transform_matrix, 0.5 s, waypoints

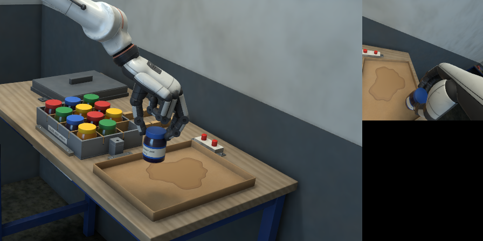R 573 -313 186, 3 -2 -100, 83 -56 3, 43, tips 21 33 176, 34 97 178, 9 98 178, -14 60 80, -31 59 72. Base. Camera 9 -1335 690, 49 79 -38, 87 -48 12
matrix: 0.563 0.826 0.026 0.573 0.826 -0.563 -0.020 -0.313 -0.002 0.033 -0.999 0.186; gripper: 0.043; thumb: 0.021 0.033 0.176; index: 0.034 0.097 0.178; middle: 0.009 0.098 0.178; ring: -0.014 0.060 0.080; little: -0.031 0.059 0.072
base: 0.000 0.000 0.000

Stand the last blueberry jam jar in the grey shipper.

matrix: 0.561 0.827 0.024 0.608 0.828 -0.561 -0.015 -0.126 0.001 0.028 -1.000 0.187; gripper: 0.029; thumb: 0.023 0.052 0.173; index: 0.033 0.089 0.176; middle: 0.009 0.089 0.175; ring: -0.014 0.060 0.079
